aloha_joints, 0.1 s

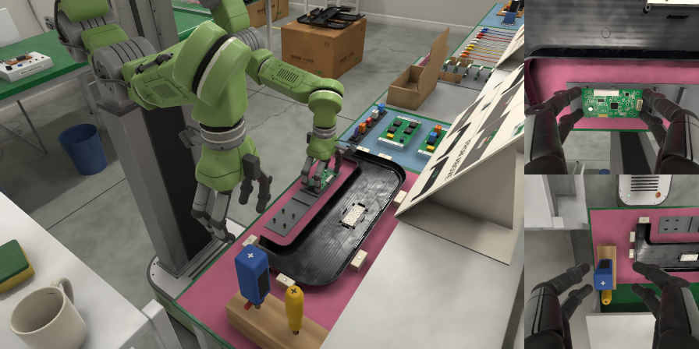R joints 12 -13 81 46 117 151 15, 497 -287 1059, 0 0 -100, -1 100 0, 60, tips 18 -38 147, 18 38 147, -18 38 147, -18 -38 147. L joints -10 -16 32 71 147 106 -114, 414 139 799, 0 0 -100, 0 -100 0, 85, tips 18 51 147, 18 -51 146, -18 -51 146, -18 51 147. Torso joints 828. Base. Camera 798 -567 1477, -50 58 -64, 79 61 -7
[-0.173, -0.284, 0.564, 1.245, 2.558, 1.846, -1.985, 0.68, 0.018, 0.051, 0.147, 0.018, -0.051, 0.146, -0.018, -0.051, 0.146, -0.018, 0.051, 0.147, 0.213, -0.229, 1.409, 0.809, 2.048, 2.637, 0.255, 0.47, 0.018, -0.038, 0.147, 0.018, 0.038, 0.147, -0.018, 0.038, 0.147, -0.018, -0.038, 0.147, 0.828, 0.000, 0.000, 0.000]

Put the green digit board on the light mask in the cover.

[-0.174, -0.292, 0.574, 1.253, 2.551, 1.862, -1.992, 0.56, 0.018, 0.049, 0.147, 0.018, -0.047, 0.147, -0.018, -0.047, 0.146, -0.018, 0.047, 0.147, 0.213, -0.229, 1.409, 0.810, 2.048, 2.637, 0.255, 0.48, 0.018, -0.038, 0.147, 0.018, 0.038, 0.147, -0.018, 0.038, 0.147, -0.018, -0.038, 0.147, 0.828, 0.000, 0.000, 0.000]
